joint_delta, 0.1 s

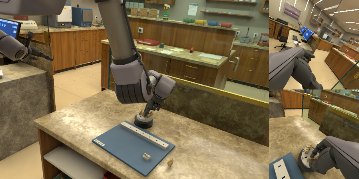R joints 5 16 78 37 -57 -8, 463 -322 77, -17 29 -94, 99 7 -15, 1, tips 15 35 123, 21 57 125, 5 45 63, -12 43 55, -28 40 51. L joints -28 10 132 156 41 -75, 422 217 310, 80 -37 -47, -43 -90 -3, 96, tips 15 12 123, 26 -105 124, 5 -106 125, -16 -106 122, -40 -102 103. Torso joints 727. Base. Camera -429 -424 580, 90 18 -39, 23 -97 9

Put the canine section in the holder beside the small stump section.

R502498491500506495499t504514495i499488495m500500500r500500500l500500500 B500500500
